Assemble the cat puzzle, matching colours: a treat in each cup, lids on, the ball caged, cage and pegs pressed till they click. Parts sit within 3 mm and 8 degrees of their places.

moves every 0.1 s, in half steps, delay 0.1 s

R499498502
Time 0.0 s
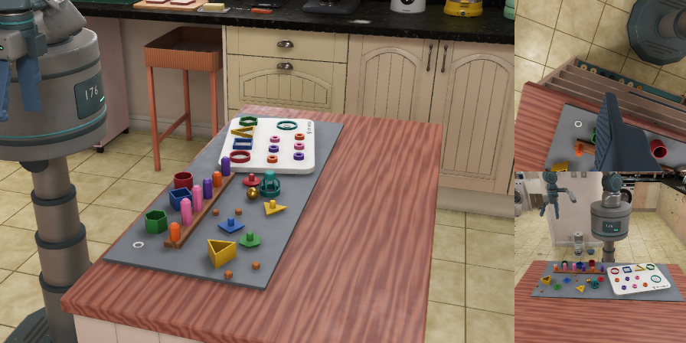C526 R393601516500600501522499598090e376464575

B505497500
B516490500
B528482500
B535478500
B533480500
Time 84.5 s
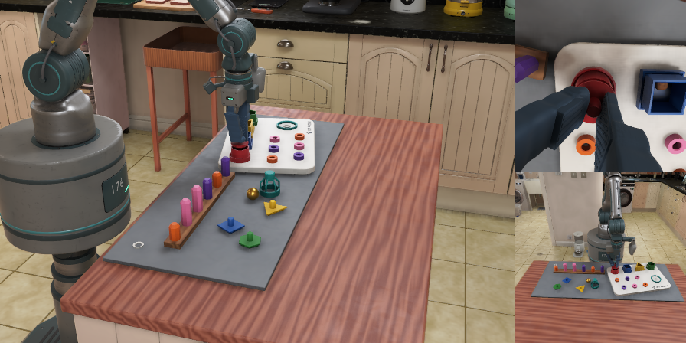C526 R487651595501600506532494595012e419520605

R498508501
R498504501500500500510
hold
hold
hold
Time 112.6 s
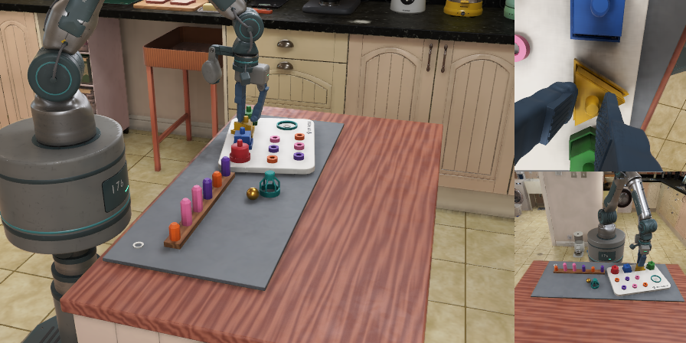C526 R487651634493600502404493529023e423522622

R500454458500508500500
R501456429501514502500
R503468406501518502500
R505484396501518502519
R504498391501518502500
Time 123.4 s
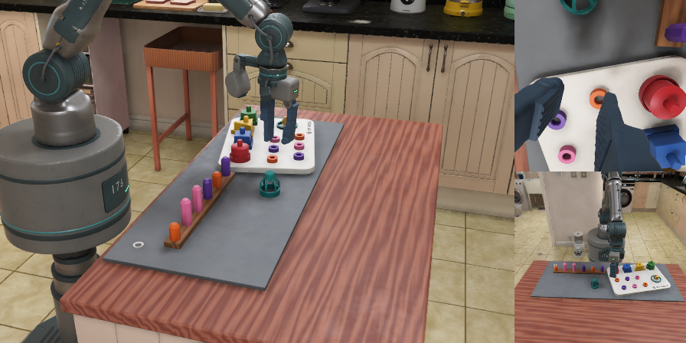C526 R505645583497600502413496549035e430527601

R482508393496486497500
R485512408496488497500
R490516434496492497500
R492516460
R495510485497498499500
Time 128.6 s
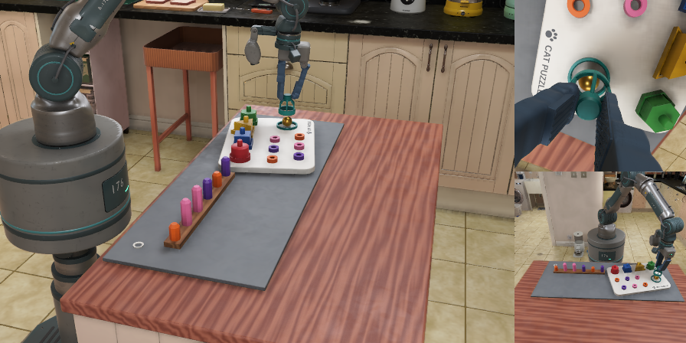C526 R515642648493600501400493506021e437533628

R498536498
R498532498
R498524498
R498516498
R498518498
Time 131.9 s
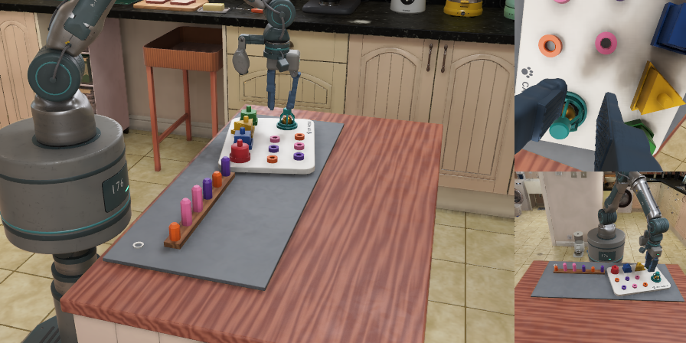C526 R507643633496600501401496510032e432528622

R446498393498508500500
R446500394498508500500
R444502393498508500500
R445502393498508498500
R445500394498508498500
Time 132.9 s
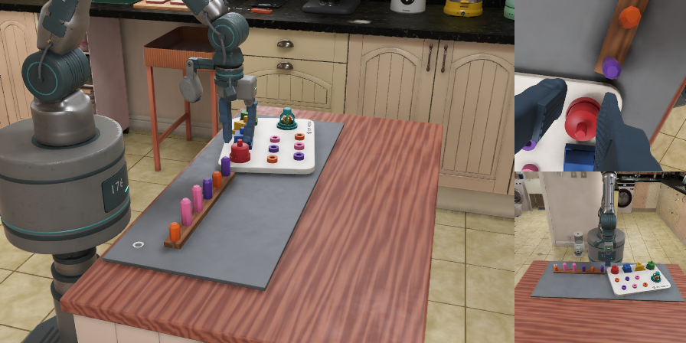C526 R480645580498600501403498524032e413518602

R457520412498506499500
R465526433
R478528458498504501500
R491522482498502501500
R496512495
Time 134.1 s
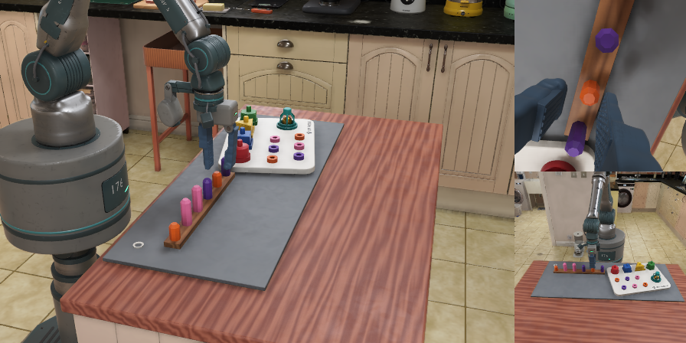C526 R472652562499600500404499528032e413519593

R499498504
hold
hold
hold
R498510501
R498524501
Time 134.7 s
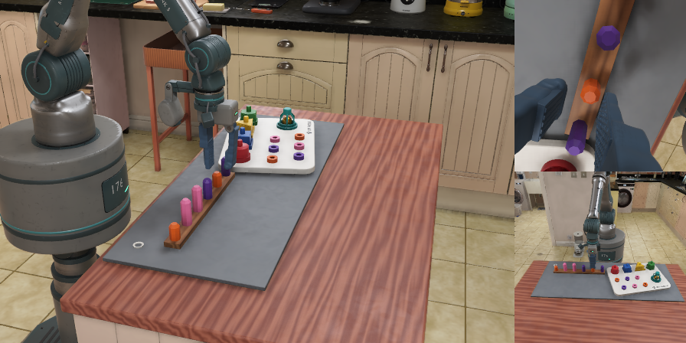C526 R472652563499600500404499528032e413519593

R498534501
R499532502
R499526502
R499516502
R498508501
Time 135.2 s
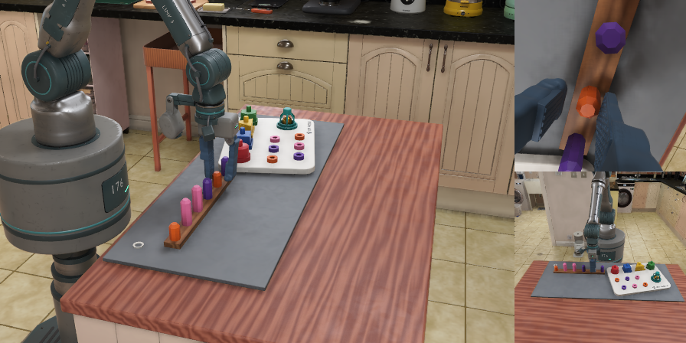C526 R472660563499600500404499528032e418522590

R498504501
hold
hold
R499496502500500500468
hold
hold
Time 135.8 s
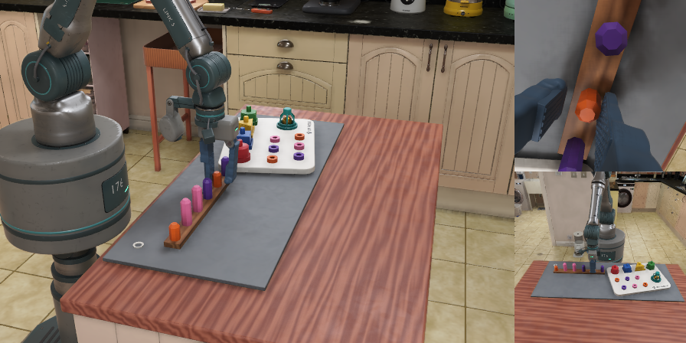C526 R472661562499600500404499528032e419523590

R498498501
R498496501
R498480501
R501458504
R508430512
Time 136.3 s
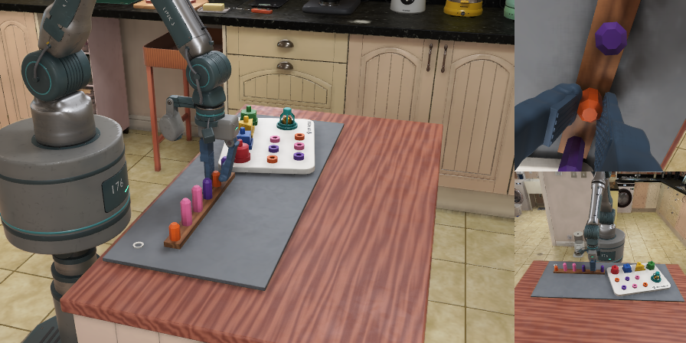C526 R472660562499600500404499528019e418522590

R518414526500498500500
R536418550500494500500
R552438570500492500500
R565466584500492500500
R569486589502492499500
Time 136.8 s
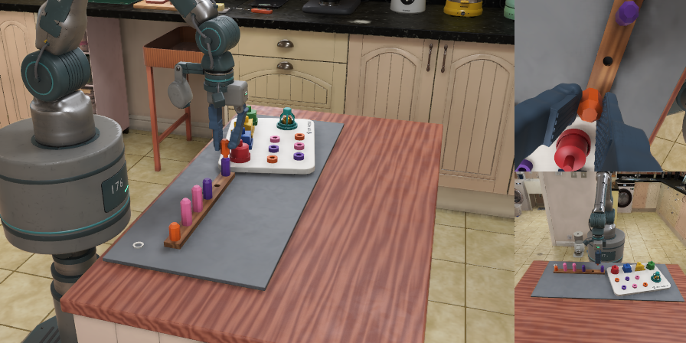C526 R478642571499600500403499525019e411517598

R570502590502492500500
R569508591502490500500
R571512591502490500500
R569512590502490500500
R570512591502492498500
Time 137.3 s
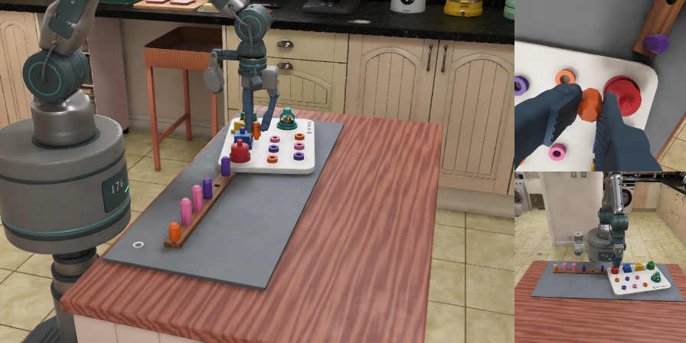C526 R496642593498600499402498518019e422521606

R570512590502492498500
R570514588502492498500
R568516585502492500500
R562516579502492500500
R552518567502492500500
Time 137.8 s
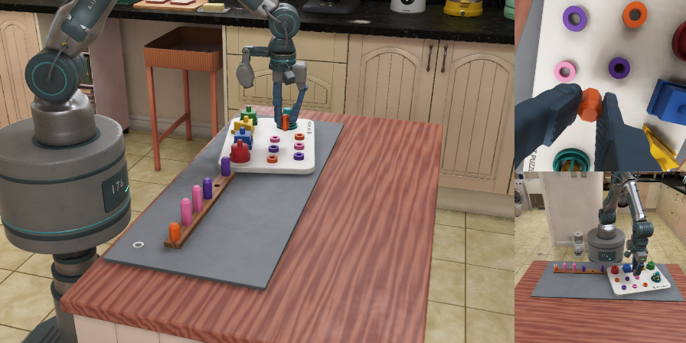C526 R514646615498600500401498510019e435530614

R535520547
R520520528
R509512511
R502502502500498498500
hold
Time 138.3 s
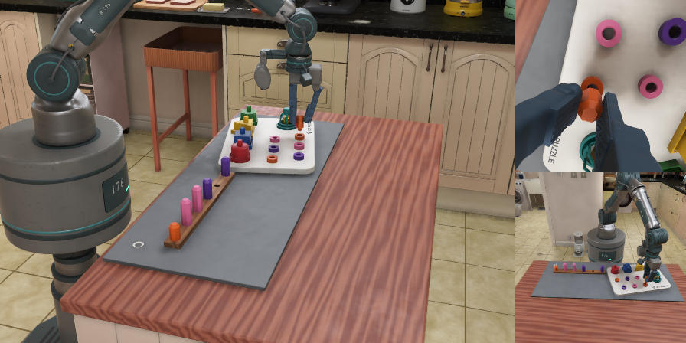C526 R523651627498600500400498507019e443537619

R496496498
hold
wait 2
R496496496
hold
R498496496
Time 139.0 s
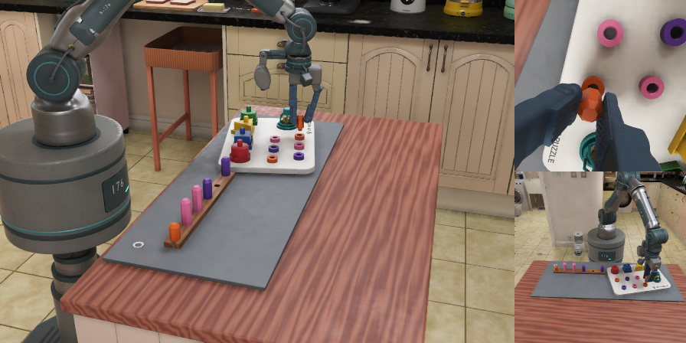C526 R523651627498600500400498506019e443537619

hold
hold
hold
R496508500
R496518500500500502500
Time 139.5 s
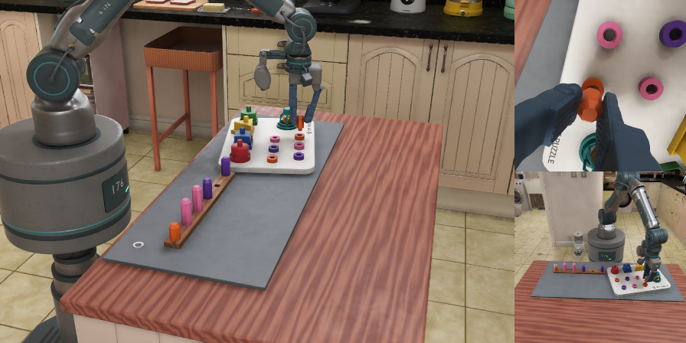C526 R523651626498600500400498506019e443537619

R498524500
R500520498
R498516498
R496518498
R498524498
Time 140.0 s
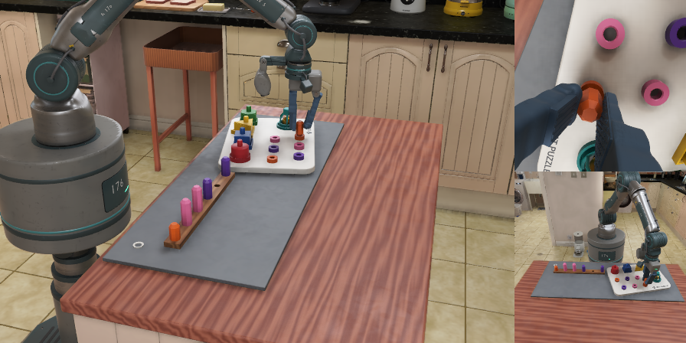C526 R523655626498600500400498506019e445539619

R498528498
R498532498
R498534498
hold
hold
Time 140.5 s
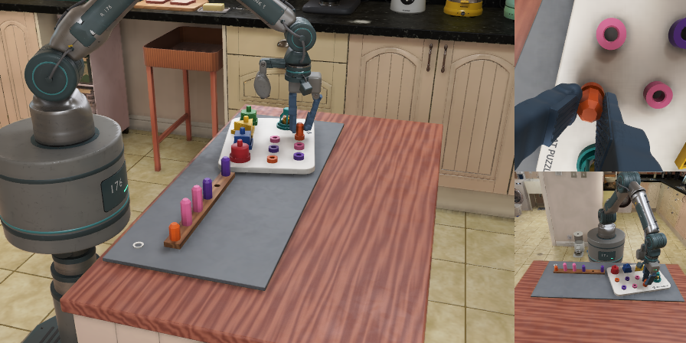C526 R523656626498600500400498506019e446540620

R496518498
R496502498500500502510
R496498498
hold
hold
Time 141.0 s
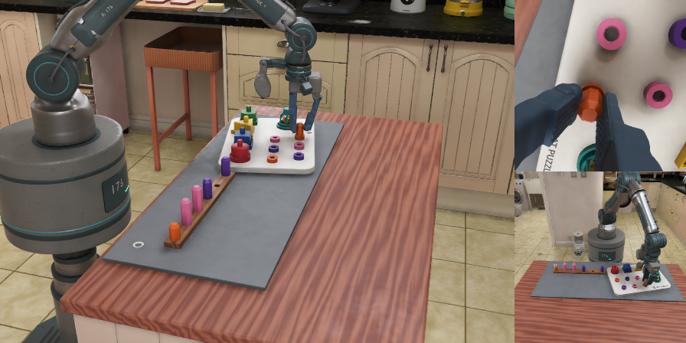C526 R523656626498600500400498506019e446539619

hold
hold
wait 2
R498496500
R496490500
R494480500
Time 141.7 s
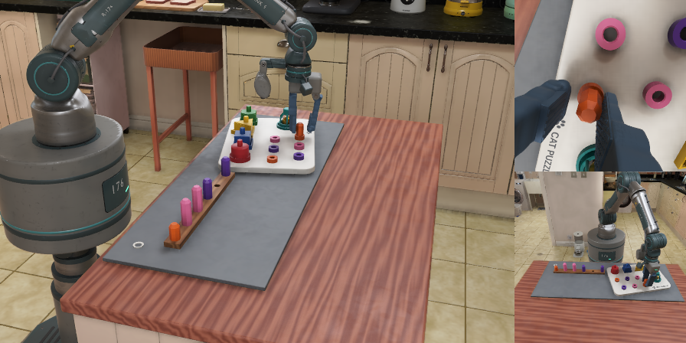C526 R523656626497600500400497506029e446539619

R494464496
R489452491500502500500
R474442474500504500500
R455438453500506500503
R434450431500508500500
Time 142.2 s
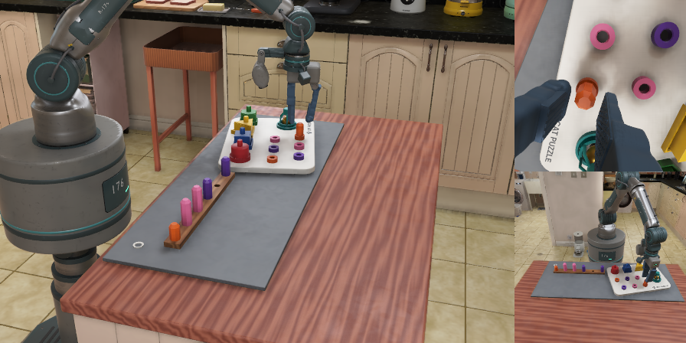C526 R521648625497600500400498507029e441534618

R422470417500510500500
R416492412500512500500
R417502412500512500500
R416508411500512500500
R416508411498510500500
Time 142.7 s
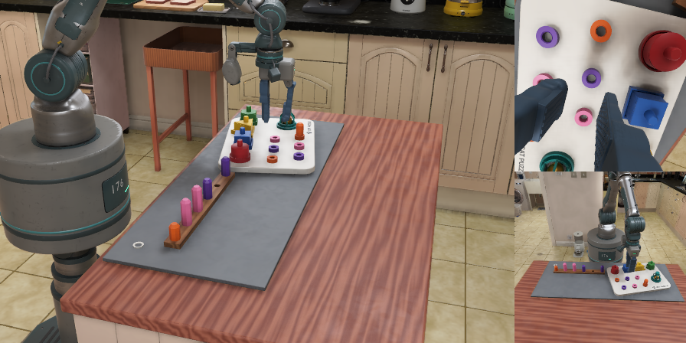C526 R503642605499600501401498516032e425523610

R416510410498510500500
R419512413498512500500
R425514421498510500500
R434516432498508500500
R452520453498506501500
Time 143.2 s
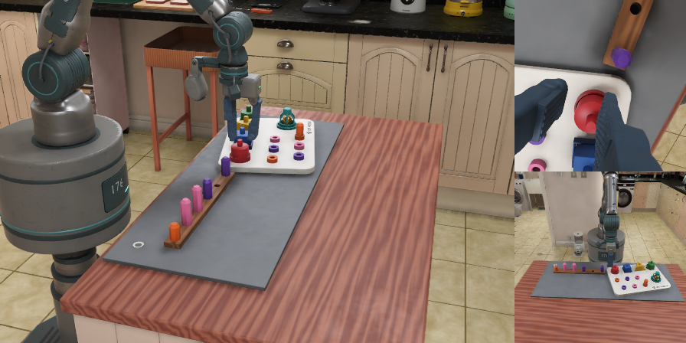C526 R483645584499600501403499525032e414518602

R471520471
R488512487498502501500
R494504495
hold
hold
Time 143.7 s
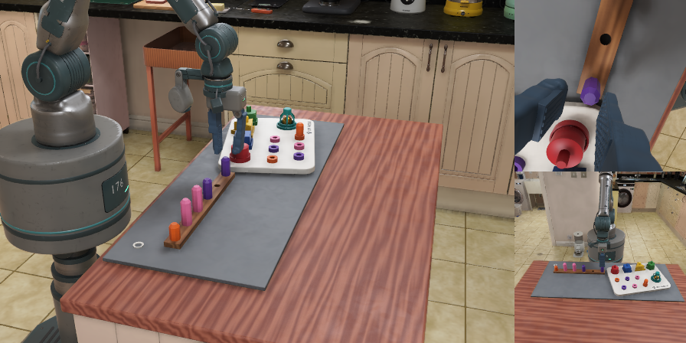C526 R476649576499600500404499528032e412518599

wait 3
R499498502
hold
R499498502
hold
hold
R498514501
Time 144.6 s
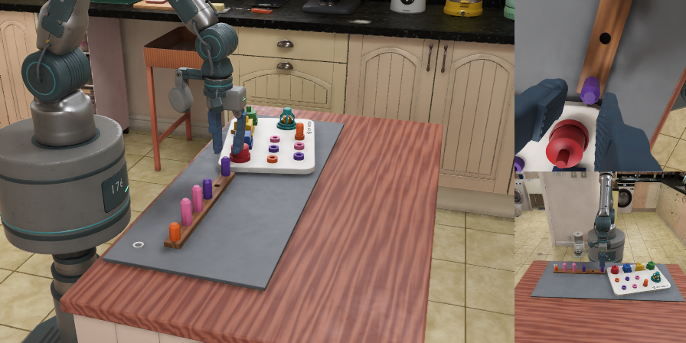C526 R476649577499600500404499528032e412518599

R498530501
R498542501
R500542500
R499532502
R499520502
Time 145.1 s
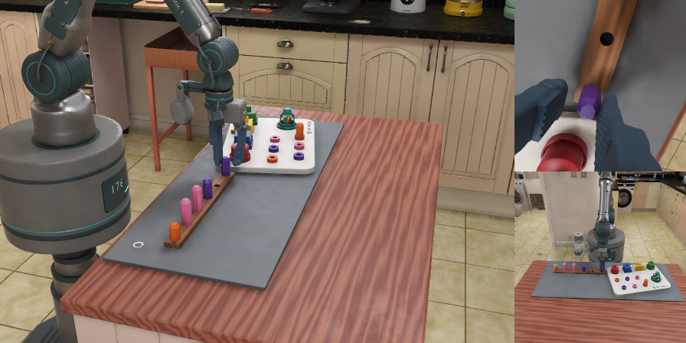C526 R476657576499600500404499528032e418520597

R496510501
hold
R498500501
hold
R501498502500500500468
hold
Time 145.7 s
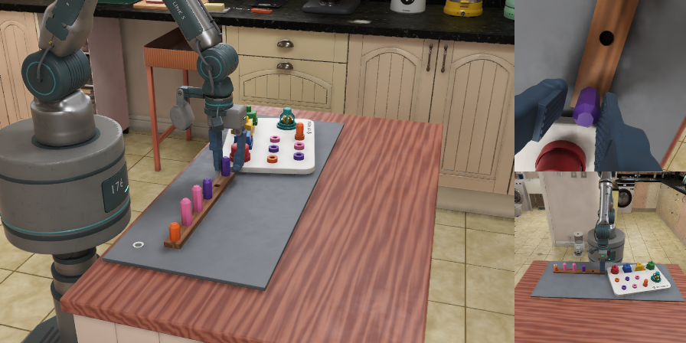C526 R476660577499600500404499528032e420522597

hold
hold
hold
hold
R498488501
R498474501
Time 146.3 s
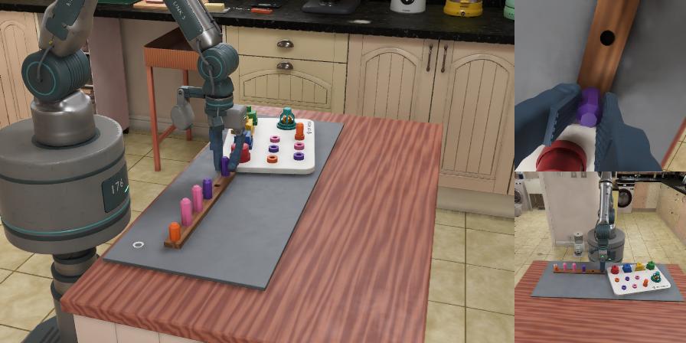C526 R476660577499600500404499528019e420522597

R510458505500498500500
R531450514500496500500
R558452526500492500500
R581462535500488500500
R592476541500486500500
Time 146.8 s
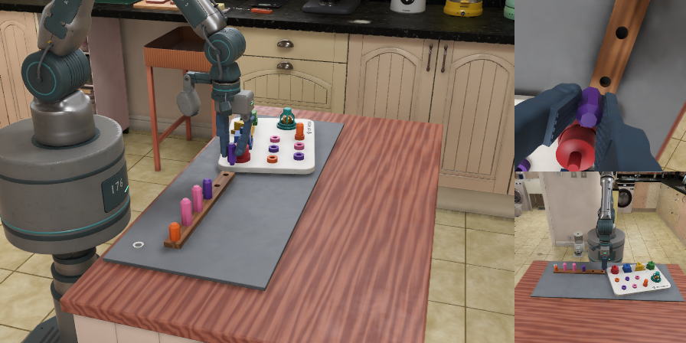C526 R482651579499600500403499526019e418520599

R597484542502486500500
R597490542502486500500
R598494540502486500500
R592498537500486498500
R580502533500488498500
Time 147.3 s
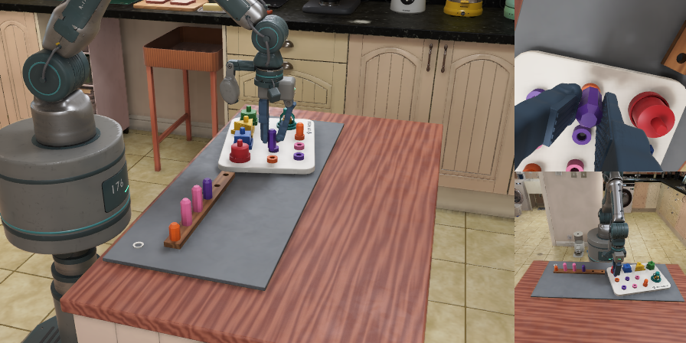C526 R506647589498600500401498514019e431528603

R560506527500490498500
R538512518
R521510510
hold
hold
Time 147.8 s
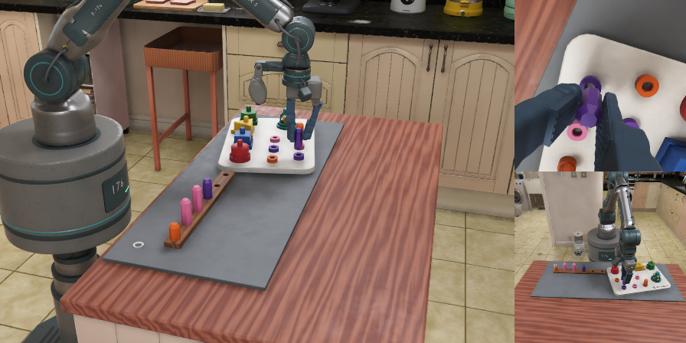C526 R521649595498600500400498507019e441535605

R496498498
hold
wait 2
R498498498
hold
hold
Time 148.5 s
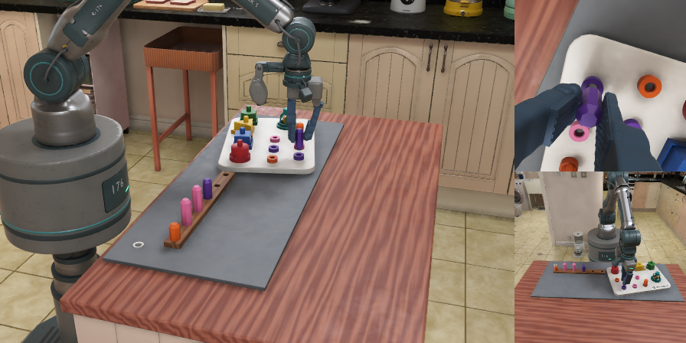C526 R521650595498600500400498507019e441535605

hold
R498508500500498500500
R498518500
R498524500
R498518500
R496516500
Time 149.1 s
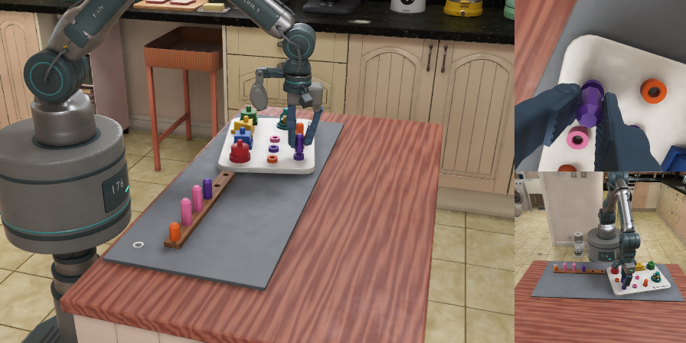C526 R521653595498600500400498506019e443537605

R496520500
R498522500
R498528500
R498530500
R498532500
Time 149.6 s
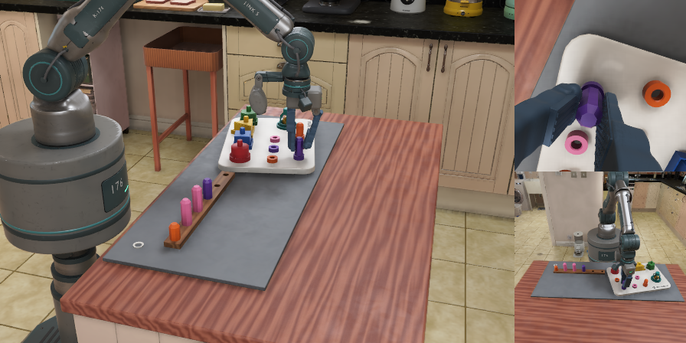C526 R521655595499600500400499506019e444538605

R498534500
hold
R496534500
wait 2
R496516500
R496502500500500504510
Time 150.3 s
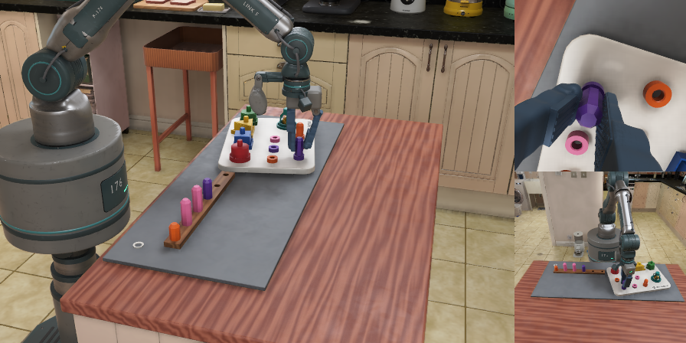C526 R521655595499600500400499506019e444538604

R496498500
hold
hold
R498496500
R496490500
R494480500
